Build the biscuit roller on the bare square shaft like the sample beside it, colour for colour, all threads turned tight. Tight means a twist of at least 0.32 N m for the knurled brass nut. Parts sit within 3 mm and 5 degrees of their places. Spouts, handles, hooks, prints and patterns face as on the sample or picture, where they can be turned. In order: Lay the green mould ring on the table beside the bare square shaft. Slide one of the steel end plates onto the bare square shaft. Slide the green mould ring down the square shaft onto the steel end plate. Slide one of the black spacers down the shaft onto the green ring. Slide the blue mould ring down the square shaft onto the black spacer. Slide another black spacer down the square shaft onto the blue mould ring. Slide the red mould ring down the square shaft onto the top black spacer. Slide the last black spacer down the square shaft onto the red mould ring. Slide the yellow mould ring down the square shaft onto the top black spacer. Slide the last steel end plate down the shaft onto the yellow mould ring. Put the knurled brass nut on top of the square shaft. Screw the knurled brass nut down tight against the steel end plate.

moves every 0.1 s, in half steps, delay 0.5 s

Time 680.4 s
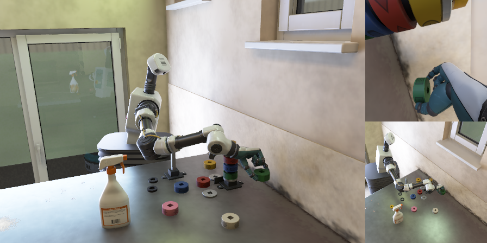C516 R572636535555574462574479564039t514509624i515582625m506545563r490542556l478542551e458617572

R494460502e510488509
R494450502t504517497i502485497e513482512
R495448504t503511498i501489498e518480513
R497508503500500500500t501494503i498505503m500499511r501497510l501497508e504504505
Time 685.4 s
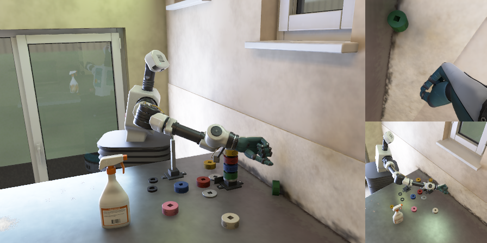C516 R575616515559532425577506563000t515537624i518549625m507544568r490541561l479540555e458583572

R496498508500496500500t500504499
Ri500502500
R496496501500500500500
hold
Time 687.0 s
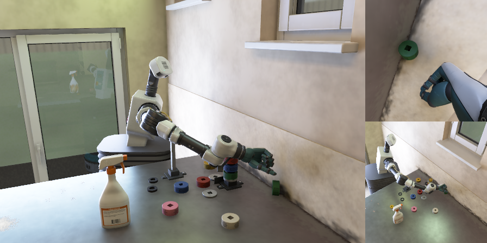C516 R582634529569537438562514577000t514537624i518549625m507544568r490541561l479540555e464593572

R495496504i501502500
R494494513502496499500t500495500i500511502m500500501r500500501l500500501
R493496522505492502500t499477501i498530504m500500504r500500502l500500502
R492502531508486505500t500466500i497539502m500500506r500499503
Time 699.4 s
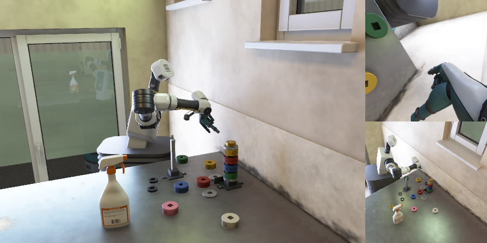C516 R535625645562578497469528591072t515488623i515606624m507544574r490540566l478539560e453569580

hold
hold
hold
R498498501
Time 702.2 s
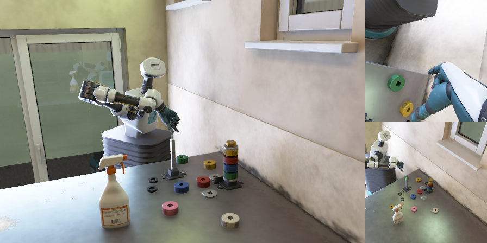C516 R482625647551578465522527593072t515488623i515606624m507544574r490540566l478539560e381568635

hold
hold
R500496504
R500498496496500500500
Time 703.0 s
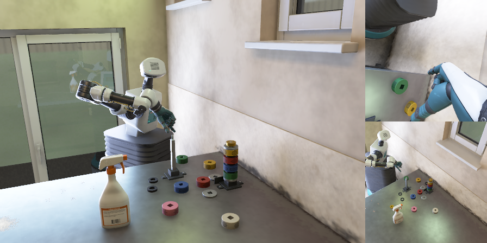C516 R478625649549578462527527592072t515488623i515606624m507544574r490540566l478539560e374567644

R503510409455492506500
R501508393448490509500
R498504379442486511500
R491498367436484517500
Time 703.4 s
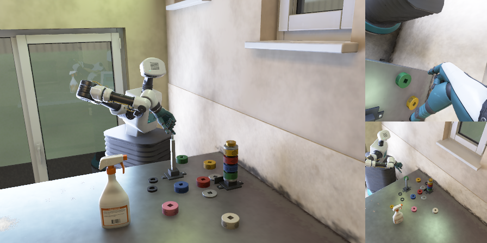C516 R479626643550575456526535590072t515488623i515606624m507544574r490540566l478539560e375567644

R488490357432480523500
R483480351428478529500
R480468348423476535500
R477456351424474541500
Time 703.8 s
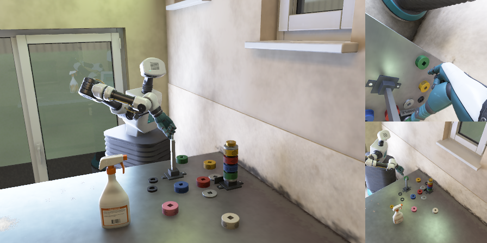C516 R479628622550560438518563576072t515488623i515606624m507544574r490540566l478539560e378564644

R476444355422474548500
R483434351424476554500
R485424367427476561500
R484412382428476565500
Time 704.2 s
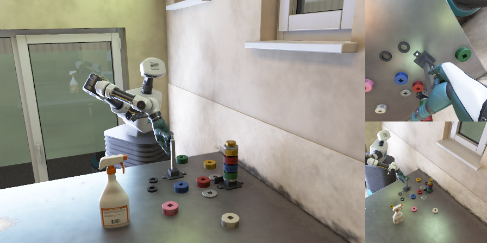C516 R477626592553535423496592539072t515488623i515606624m507544574r490540566l478539560e385560644

R488406400431478566500
R494406415435480567500
R502406425440484567500
R509410437443486566500
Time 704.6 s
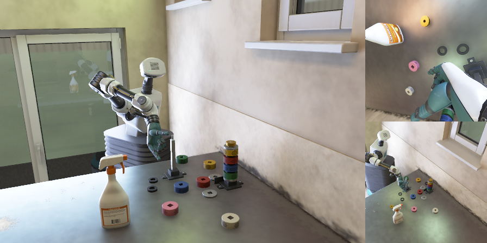C516 R473614562561513422461591485072t515488623i515606624m507544574r490540566l478539559e393557644

R512414451448490562500
R514420463455492557500
R515428471461494551500
R516438479465496545500
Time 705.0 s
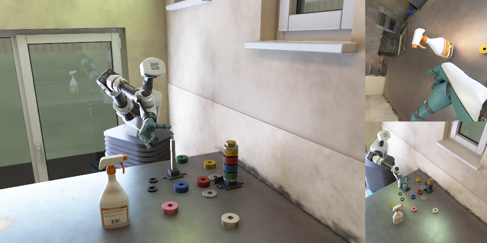C516 R471599544568507427436555446072t515488623i515606624m507544574r490540566l478539559e404555644

R514448486471498536500
R512458491476498528500
R509468497484498519500
R504482500492500512500
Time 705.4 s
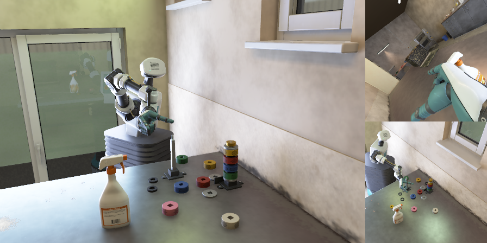C516 R474581531570513430430496429072t515488623i515606624m507544574r490540566l478539559e413554644

hold
hold
hold
hold
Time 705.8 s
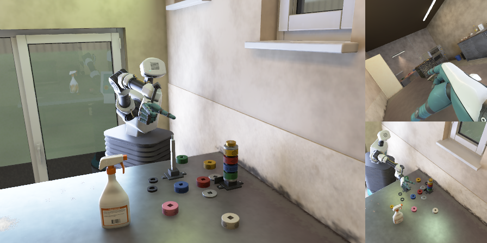C516 R477572528568517428436466431072t515488623i515606624m507544574r490540566l478539559e418555644

R493492503498502501500
R477482500494508507500
R453466500486518514500
R428452501480528520500
R408442504476536526500
R392436508475542531500
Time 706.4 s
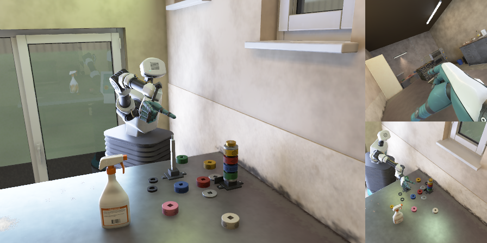C516 R477570528567517428437462432072t515488623i515606624m507544574r490540566l478539559e419555644

R382430516474550533500
R379432524475554531500
R384436532478554527500
R394444535483550523500
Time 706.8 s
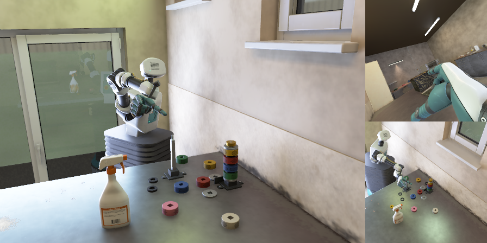C516 R466564526554516417433448446072t515488623i515606624m507544574r490540566l478539559e416554644

R407454537488546519500
R427464534490538514500
R450476527495528508500
R474486516497514503500
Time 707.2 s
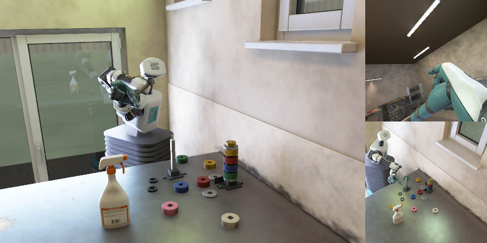C516 R441551529520509402435427480072t515488623i515606624m507544574r490540566l478539559e405552646

R490492508498506501500
hold
hold
hold
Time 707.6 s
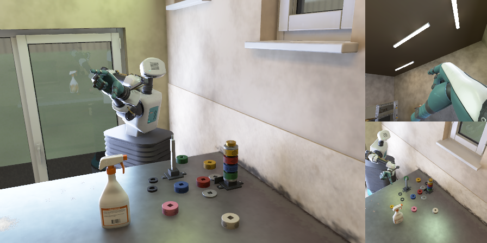C516 R422542535490502401442418504072t515488623i515606624m507544574r490540566l478539559e397552647

hold
hold
R498494505
hold
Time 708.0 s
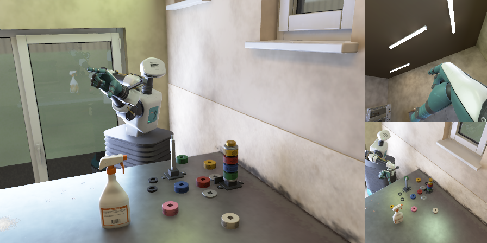C516 R420542536485501401443418508072t515488623i515606624m507544574r490540566l478539559e396552647

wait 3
R497498503499500498500
R492500501502498495500
R484504497505496490500
R476506494505494485500
R471512491506490481500
R468516488508488476500
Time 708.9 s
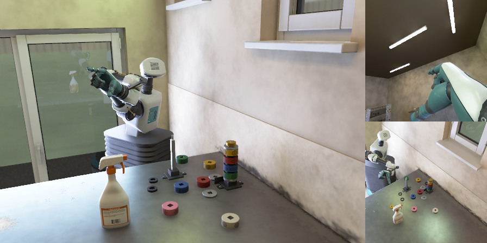C516 R420541536485501401443418508072t515488623i515606624m507544574r490540566l478539559e395552647

R465522485510486469500
R465522485510484464500
R467528485511480460500
R468530484511478455500
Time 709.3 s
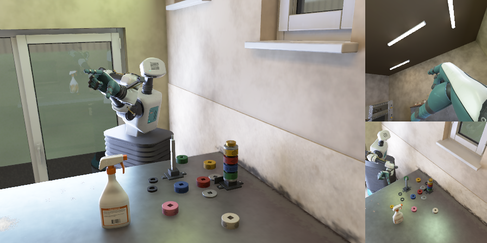C516 R417543535488504401438422504072t515488623i515606624m507544574r490540566l478539559e393553647

R473532484509474450500
R480532486507472444500
R489530489505468438500
R500526489505466432500
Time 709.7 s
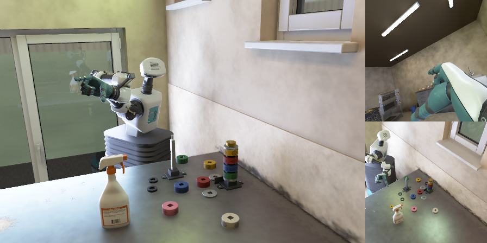C516 R411548531499512401423436493072t515488623i515606624m507544574r490540566l478539560e386556647

R508518493503462427500
R516508496499460423500
R524494502495458419500
R527480505491458414500
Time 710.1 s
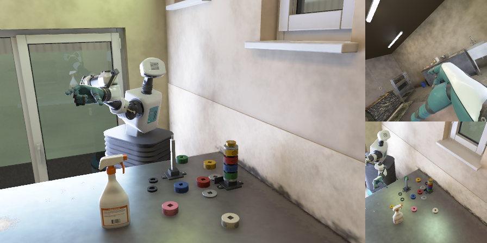C516 R406555528521514403409467475072t515488623i515606624m507544574r490540566l478539559e375564646

R529464510487456409500
R528450517486454405500
R522434524483454402500
R510422528479456399500
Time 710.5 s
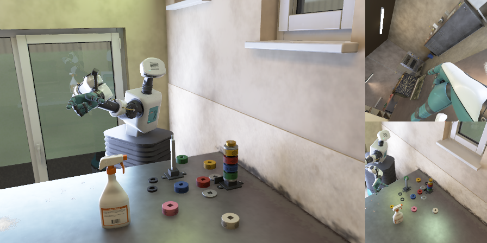C516 R409559526549498413414514451072t515488623i515606624m507544574r490540566l478539560e366576644

R500414534478456395500
R484410538477456391500
R470410539476456389500
R457414539476456389500
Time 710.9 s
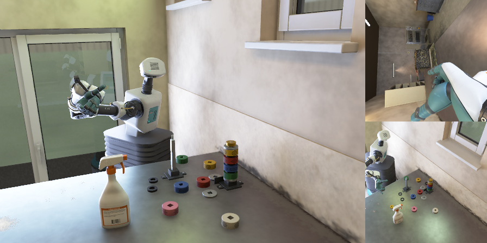C516 R415552528558456432456553427072t515488623i515606624m507544574r490540566l478539560e363591640

R446424539476458389500
R439436538476460389500
R436450534477462387500
R441468531478464389500
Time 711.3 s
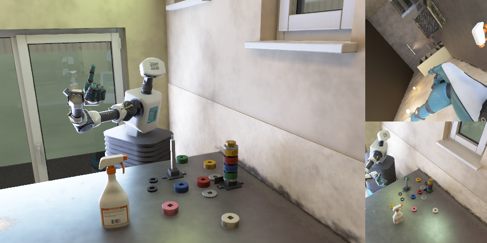C516 R414534534527414456521550416072t515488623i515606624m507544574r490540566l478539560e368606635

R454492519482468394500
R479520506489474402500
R507550489500478413500
R536576476507482423500
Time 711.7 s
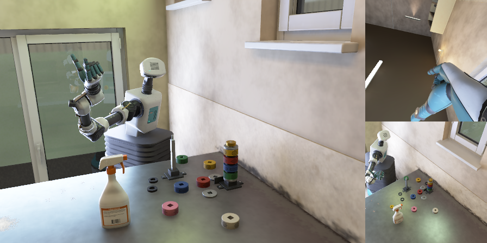C516 R400519541466411469567500426072t515488623i515606624m507544574r490540566l478539560e382614628

R555592469516484428500
R572600471521486435500
R586602479524486438500
R595600486525488442500
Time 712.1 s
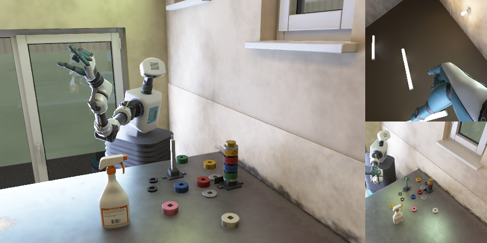C516 R389518543423446466563447444072t515488623i515606624m507544574r490540566l478539560e402615623

R600594495527488447500
R604588504529488453500
R603580513530490459500
R604574521529490464500
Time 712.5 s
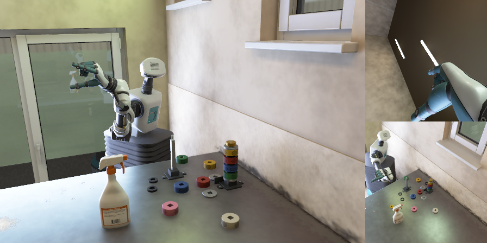C516 R399539536413500451530423444072t515488623i515606624m507544574r490540566l478539560e420616623

R600566527529490468500
R593556532528492472500
R583546533526494478500
R575540534523494481500
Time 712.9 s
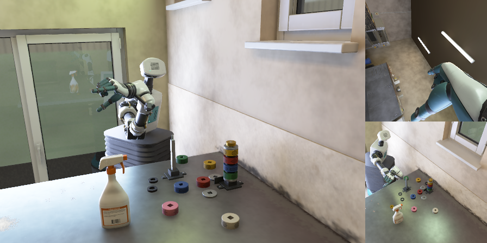C516 R419561534425541448507427432072t515488623i515606624m507544574r490540566l478539560e436615627

R566534533520494484500
R554526531517494487500
R544518526513496489500
R532512522510496492500
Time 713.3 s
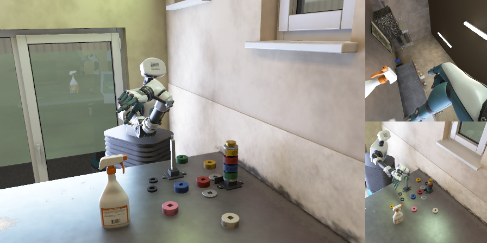C516 R441577538441567455497442418072t515488623i515606624m507544574r490540566l478539560e448613632

R521506516507498495500
R511502511
R504498505502500499500
hold
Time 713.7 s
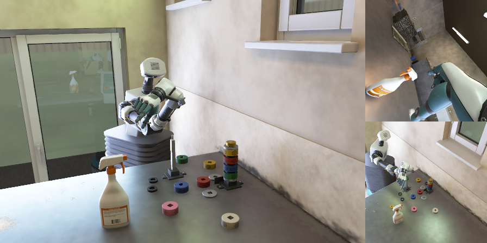C516 R455585545450579463495455411072t515488623i515606624m507544574r490540566l478539560e455612635

hold
hold
R510508505499500498500t500509502i500491502
R523522504500500496500t500512502i500489502
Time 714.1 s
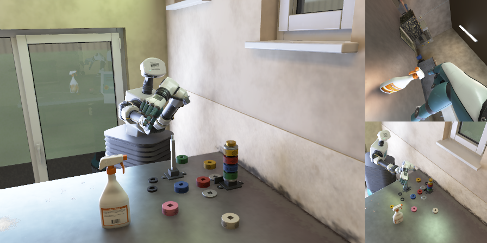C516 R460588548454582467494460409072t515488623i515606624m507544574r490540566l478539560e457611637

R542540504501500487500t500507501i500492501
R553550504502502476500t500503500i500496500
R561560503501502468500t500502500i500497500
R563562502499504464500t500503500
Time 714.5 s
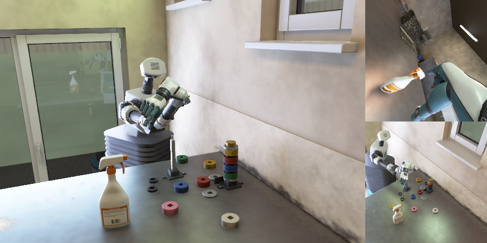C516 R461588548454583467494460408071t515488623i515605624m507544574r490540566l478539560e458611637

R563562502501504461500t500503500
R563562504501504461500t500503500i500496500
R562562505501506463500t500501500i499500500
R562562505501506463500t500506500i500494500m500500499r500500499l501500499
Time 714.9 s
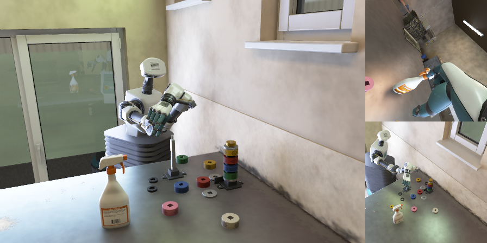C516 R470597548464588468489462408055t515498625i516594626m507544574r490540566l478539560e460614639

R562562505503506463500t500500499i500501500m500500501r500500501l501500500
R561562503501506463500m500500501r500500501
R562562505501508463500
R562564505501508463500
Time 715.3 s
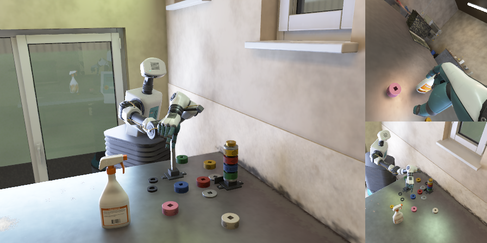C516 R484611548487594469477467408050t515502625i516590626m507544574r490540566l478539560e461619641

R560562506503508463500r500500499
R558564506503510463500
R558566508503510463500
R559568510501510463500
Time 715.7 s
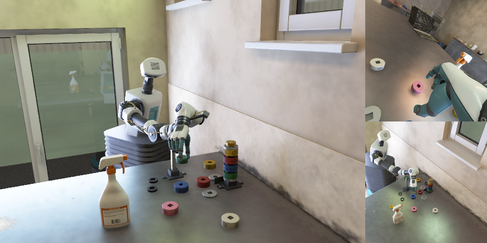C516 R498625548510595471465476409049t516503624i515591626m507544575r490540567l479539559e463624643

R552564508501508470500
R544558509502506476500
R530544506501504485500
R517530504
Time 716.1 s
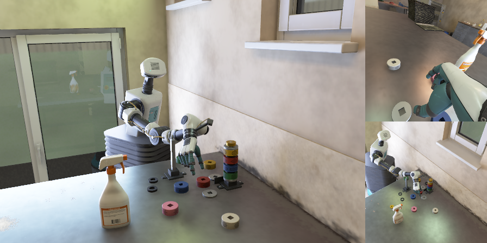C516 R511638548533590471454489412050t516502624i515591626m507544575r490540566l479539559e464630646

R505512502
R500502504
hold
hold
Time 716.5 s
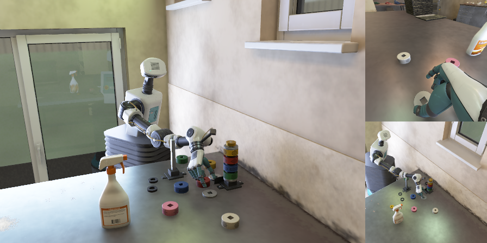C516 R522652549548583471448500414050t516502624i515591626m507544575r490540566l479539559e466634649

hold
hold
hold
R499494503
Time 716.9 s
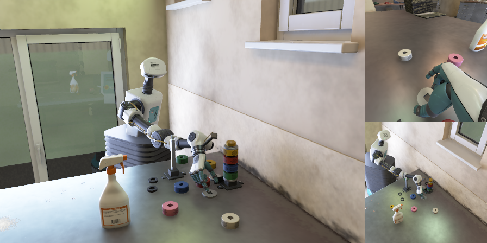C516 R524655549549582470448500415050t515502624i515591626m507544575r490540566l479539559e466635649

hold
R497494503
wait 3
R496504506
R491514510
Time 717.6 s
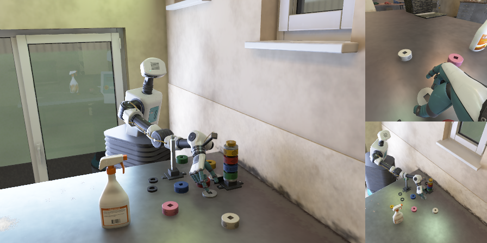C516 R524655549549582470448500415050t516502624i515591626m507544575r490540566l479539559e466635649

R487524511
R488526509
R492524507
R496516506
R498508505
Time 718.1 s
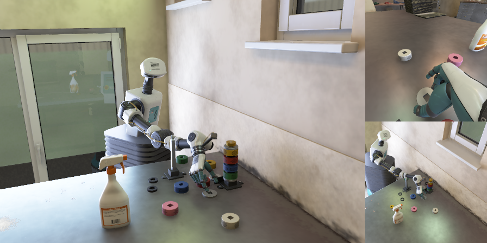C516 R523656550549582470448500415050t516502624i515591626m507544575r490540566l479539559e466635649

hold
R499496503
hold
hold
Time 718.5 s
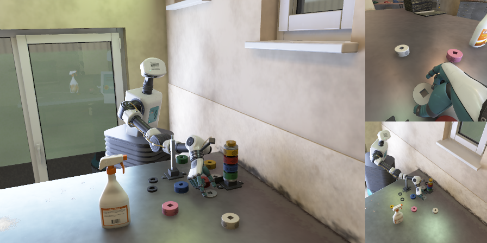C516 R521662551549582470448500415050t515502624i515591626m507544575r490540566l479539559e464641650

R499496503
R499502503
R499504503
R500508504
R500506504
R500508504
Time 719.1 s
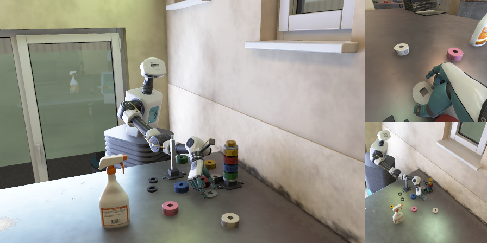C516 R521663551549582470448500415050t516502624i515591626m507544575r490540566l479539559e464642650

R499496503
Rt499499501
Ri499501500
hold
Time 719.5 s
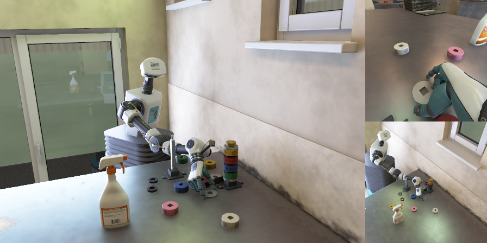C516 R521664551549582470448500415050t516502624i515591626m507544575r490540566l479539559e464642651

hold
Rt498500500
Rt498499500
Rt499507500i501493500m500500498r500500499l500500499
